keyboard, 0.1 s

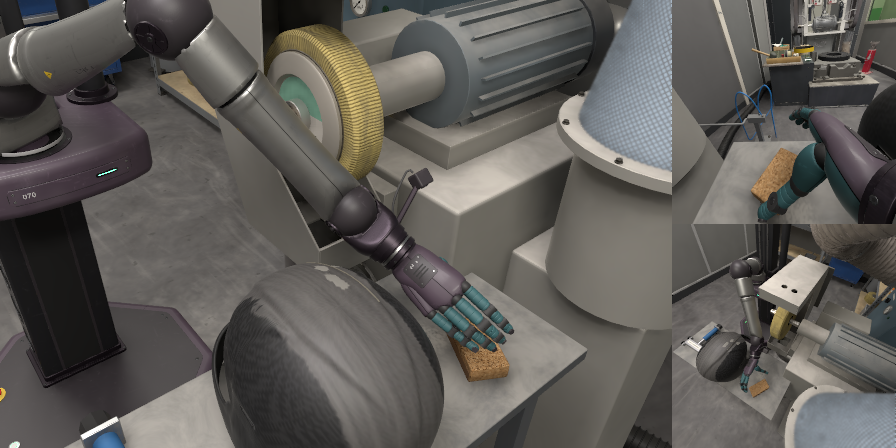R 218 611 667, 66 73 18, 39 -13 -91, 96, tips 15 -27 114, 21 120 115, 4 122 115, -12 122 112, -29 119 91. Camera 1318, 1 57 82, 100 -2 0

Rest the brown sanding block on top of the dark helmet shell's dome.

> d2 f10 w1 e1 middle 0 -1 1
